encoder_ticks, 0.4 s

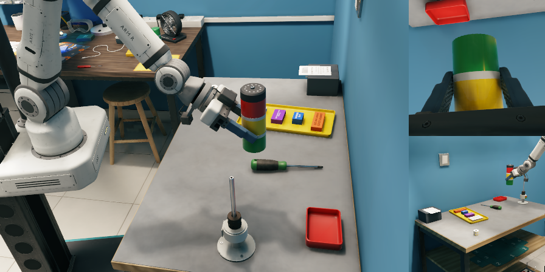R joints 23 18 124 -15 -17 11, 619 -224 228, 78 -26 -57, 31 95 0, 55. Torso joints 485. Camera 527 -986 748, -3 82 -57, 100 -3 -9
2315,2256,3453,1879,1849,2172,55,485

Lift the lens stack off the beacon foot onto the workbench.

2272,2362,3470,1945,1730,2100,49,485
